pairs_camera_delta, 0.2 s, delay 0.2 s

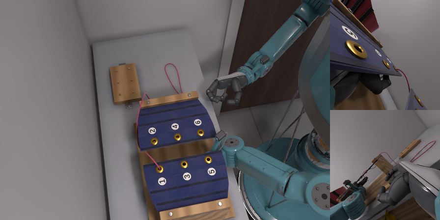R 178 -16 1011, -20 84 -50, -98 -16 13, 12, tips 18 28 107, 17 66 108, 6 44 74. L -15 171 864, -99 -14 4, 14 -85 51, 0, tips 18 -39 107, 19 -50 108, 7 -43 71. Base. Camera 1674, -3 -52 -85

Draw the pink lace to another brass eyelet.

R: position x=+0 y=+0 z=+0 grip=+1 thumb thumb_x=+0 thumb_y=+0 thumb_z=+0 index index_x=+0 index_y=+0 index_z=+0 middle middle_x=+0 middle_y=+0 middle_z=+0 | L: position x=+45 y=-7 z=+10 rotation rx=+0.0 ry=+2.0 rz=-0.3 grip=+1 thumb thumb_x=+3 thumb_y=-17 thumb_z=-11 index index_x=+4 index_y=+15 index_z=-11 middle middle_x=+0 middle_y=+0 middle_z=-5 | base forward=+0 left=+0 turn_left=+0.0
